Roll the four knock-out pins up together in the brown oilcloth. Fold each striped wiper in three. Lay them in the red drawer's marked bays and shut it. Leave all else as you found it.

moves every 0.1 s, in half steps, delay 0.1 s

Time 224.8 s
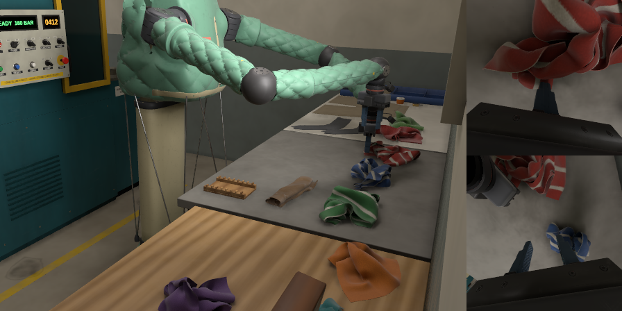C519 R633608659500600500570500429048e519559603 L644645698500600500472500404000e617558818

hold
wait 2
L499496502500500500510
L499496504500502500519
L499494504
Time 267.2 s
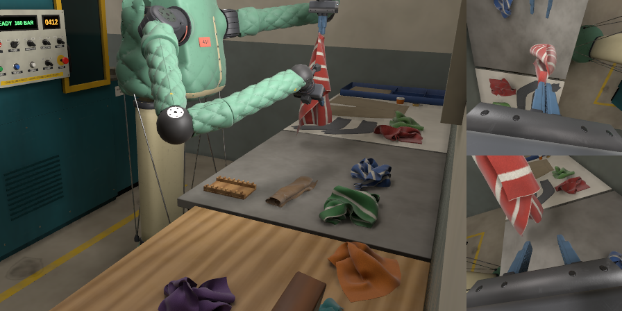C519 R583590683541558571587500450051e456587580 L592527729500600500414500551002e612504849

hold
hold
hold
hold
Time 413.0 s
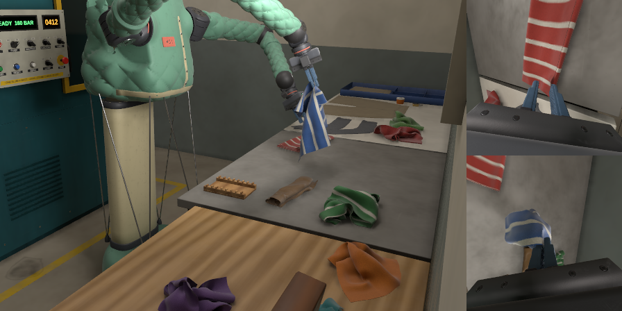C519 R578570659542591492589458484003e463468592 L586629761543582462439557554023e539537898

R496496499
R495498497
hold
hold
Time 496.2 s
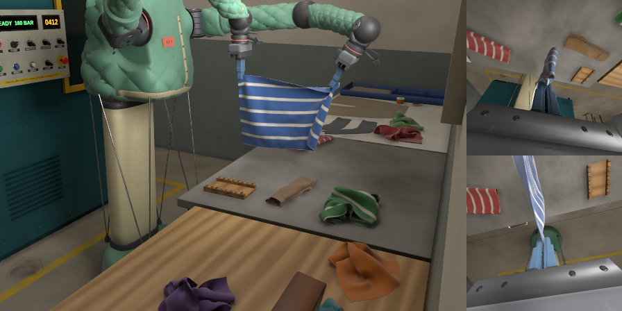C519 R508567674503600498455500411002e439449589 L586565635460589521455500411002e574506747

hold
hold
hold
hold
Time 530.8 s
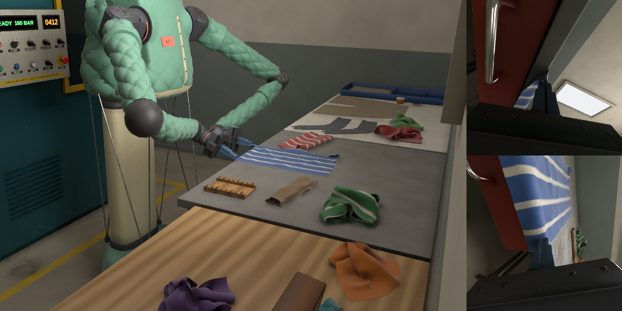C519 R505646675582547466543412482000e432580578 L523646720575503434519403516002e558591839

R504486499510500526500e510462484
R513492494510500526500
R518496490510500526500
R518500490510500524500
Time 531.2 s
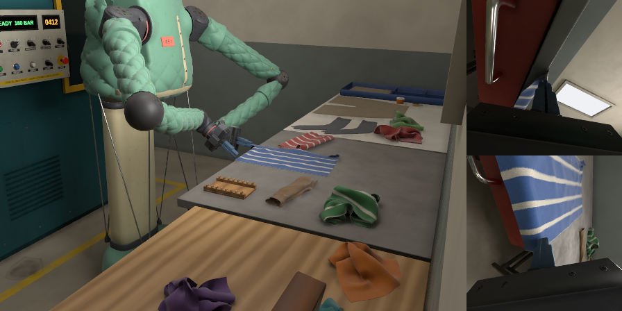C519 R507644675572563470558422476000e434573576 L523646720575503434519403516002e558591838

R512504492507500517500
R507508496
R503508497
R503506497
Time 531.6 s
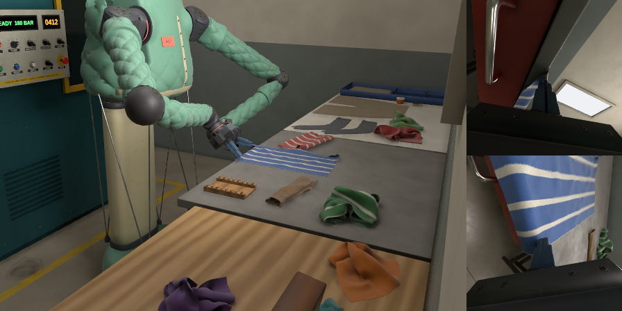C519 R510645673565571473566429473000e434571575 L523646720575504434519403516002e558591839

R505502496
R507500496
R511500495e508490498
R511500495
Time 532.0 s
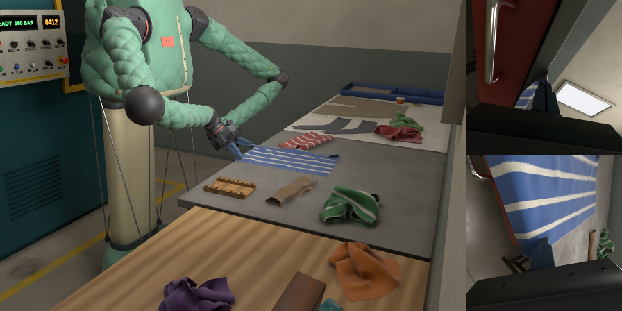C519 R512646672565571473566429473000e434571575 L523646720575503434519403516002e558591839

R511500495
R509498495
R505492496
R501486498
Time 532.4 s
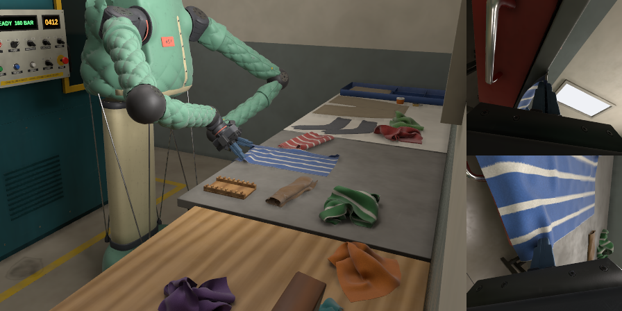C519 R514646671565571473566429473000e435570574 L523646720575504434519403516002e558591839

R500484500
R498486501
hold
hold
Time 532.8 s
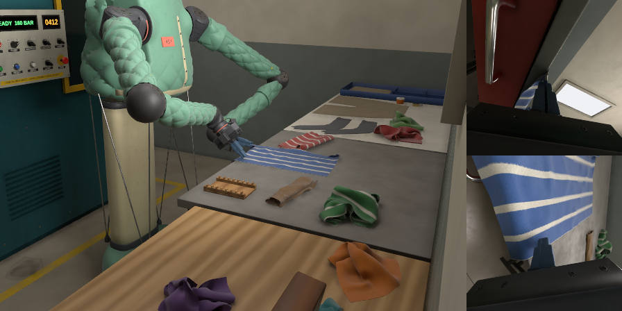C519 R514643671565571473566429473000e435569574 L523646720575503434519403516002e558591839

hold
R493498504498500494500
R485496507497500490510
R476494511495500485507
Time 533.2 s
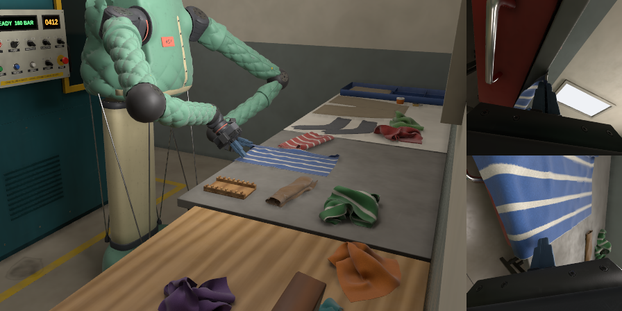C519 R514643671566570473565428474000e435569574 L523646720575504434519403516002e558591839

R473492513492500481509e496522507
R469496516491500478500e497526511
R469496516491500478509e497528511
R469502514492500480500
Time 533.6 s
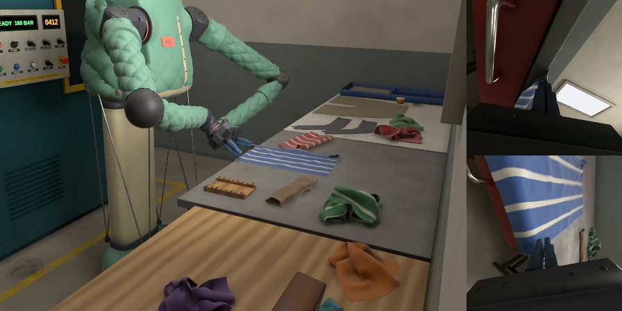C519 R508643674575558469554419478015e433575576 L523646720575503434519403516002e558591839

R471508513492500481509
R473510513492500481500
R474512510493500483504
R480510508494500487500
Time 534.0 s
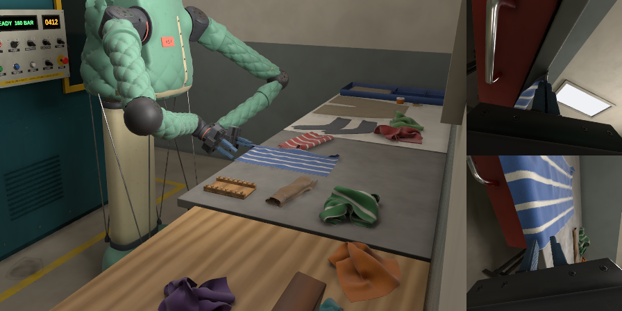C519 R503644677581548467544412482024e432581579 L523646720575504434519403516002e559591839

R487508506497500490500e483522507
Re484514503
hold
hold
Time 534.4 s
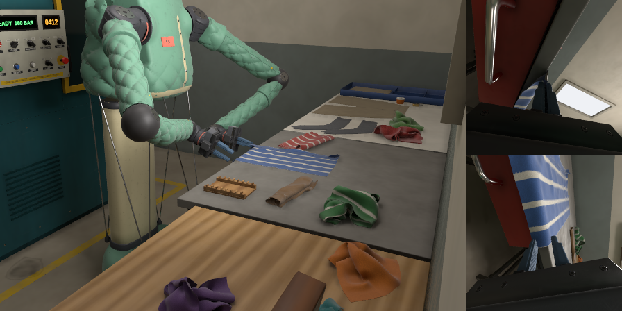C519 R500646678585541466538409484028e429586580 L523646720575503434519403516002e558591839

hold
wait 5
R499500498502500506507
R501504498504500513520
R503508497508500520500
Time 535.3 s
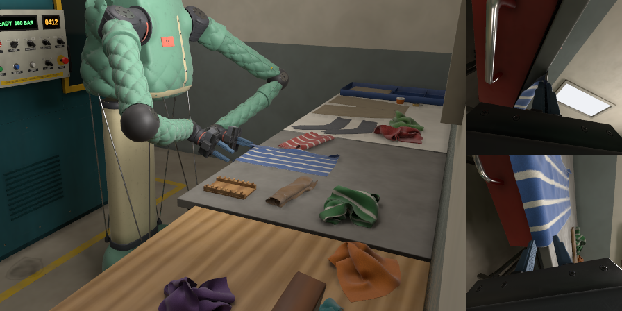C519 R501646678583543466540410484045e429586580 L523646720575503434519403516002e558591839

R503510497510500526513
R503514497511500528500
R503518497510500526507e507476489
R503520497509500522500
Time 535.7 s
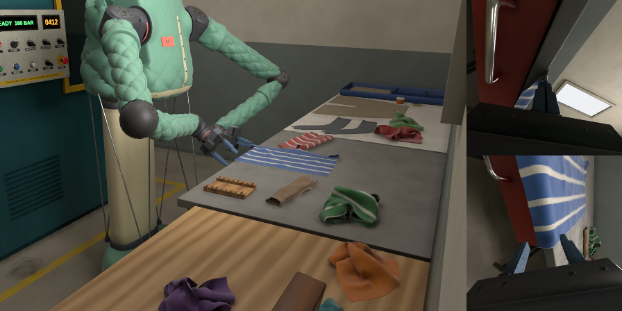C519 R502650677573562470557421477068e429582578 L523646720575503434519403516002e558591839

R503516497507500517500
R499514498
R500512500
R502508499
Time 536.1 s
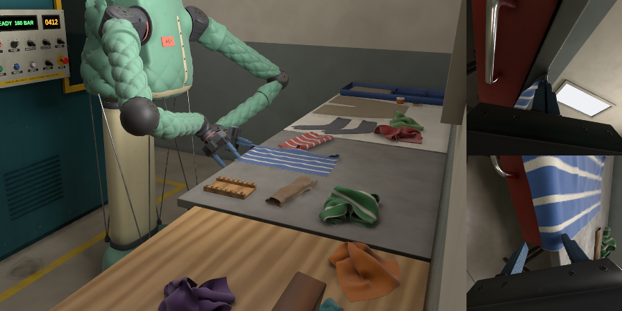C519 R502653677568568472563427474068e429580577 L523646720575504434519403516002e558591838

R507502496
R508500493
R510500493
R511500495
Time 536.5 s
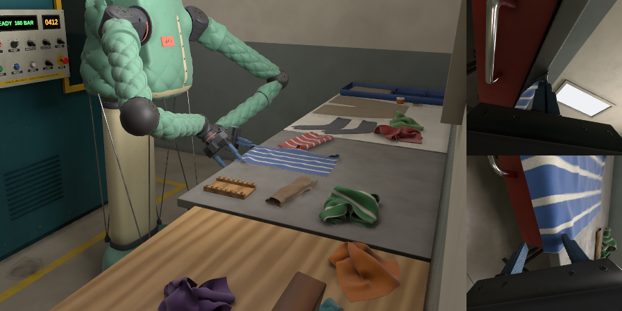C519 R504654676568568472563426474068e429580577 L523646720575504434519403516002e558591838

R511500495
R509496495
R505490496501500502500
R501488498e507486496
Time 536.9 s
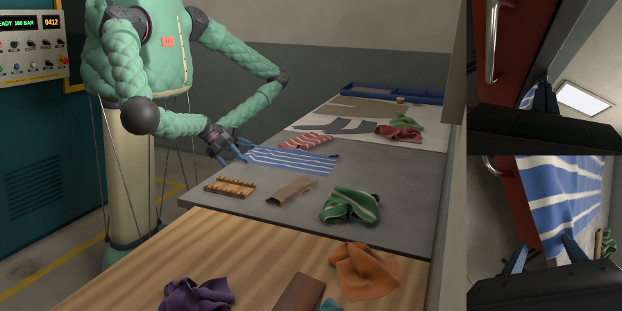C519 R506653675568568472563427474068e430579577 L523646720575504434519403516002e558591838

R498488501
hold
hold
hold
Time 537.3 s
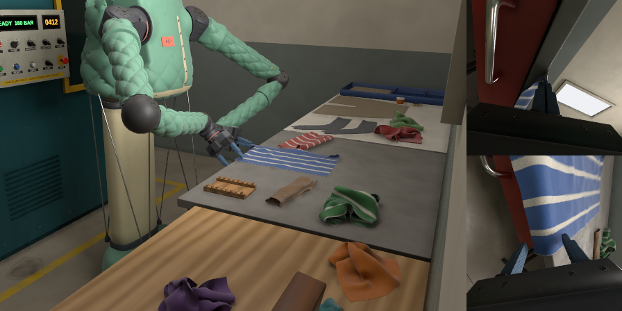C519 R506652675567568472563427474068e431578577 L523646720575503434519403516002e558591838

R496498501498500494497
R492496502496500489492
R489496505493500483500
R489494505492500481487
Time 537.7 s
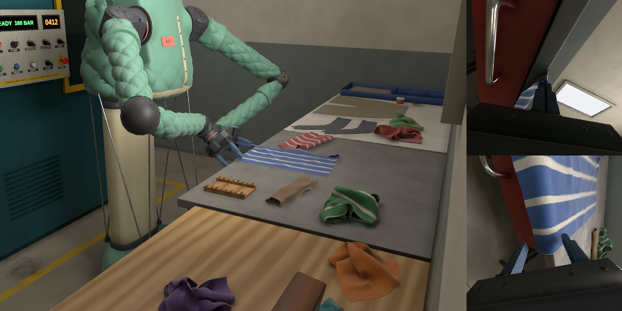C519 R506652675572563471558422476060e430580577 L523646720575504434519403516002e558591838

R489496505492500480500
R490498503491500478495e499518509
R492500502491500478500e501518510
R492500502491500478500e501518510
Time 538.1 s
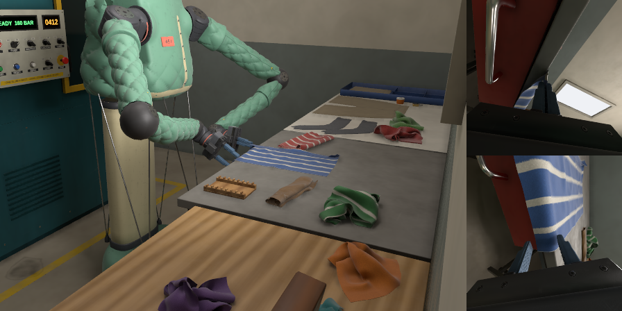C519 R504652676580550467546413481050e429585580 L523646720575504434519403516002e558591839

R495498504495500483500
R497498503496500487500
R498498501
R498498501499500498497
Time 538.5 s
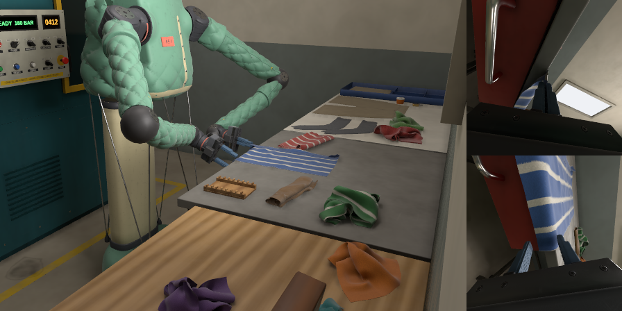C519 R503652676585541466538409484050e429587581 L523646720575504434519403516002e558591839

hold
hold
hold
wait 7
R498498501496500495500
